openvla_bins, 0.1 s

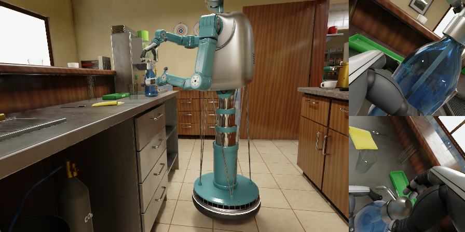R -179 -391 1465, 4 98 18, -90 11 -42, 55, tips 15 12 124, 21 82 125, 4 83 125. L -175 -231 1489, -14 8 99, 99 -7 15, 91, tips 15 8 124, 21 -99 126, 5 -96 125. Base. Camera 1026, -4 -98 -18

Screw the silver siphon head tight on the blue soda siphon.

128 134 129 128 128 128 149 128 128 128 128 128 128 128 128 128 128 128 128 128 128 128 199 128 128 128 128 128 128 128 128 128 128 128 128
